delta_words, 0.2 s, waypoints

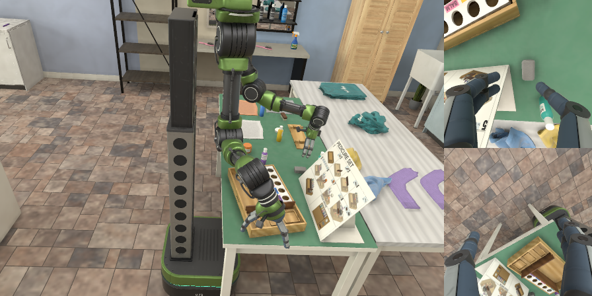R 193 790 689, 0 100 0, -89 0 46, 126, tips 0 -75 146, 12 74 147, -12 74 147. L 500 902 1358, -13 98 -16, 19 18 96, 59, tips 0 39 145, 12 -38 147, -12 -38 147. Base. Camera 1866, 4 56 83, 100 -7 0

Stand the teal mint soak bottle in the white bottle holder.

R right 0 ccw 1 L right 41 up 19 away 23 tipaway 1 cw 20 tipright 3 close 1t500500500i500500500m500500500 B500500501
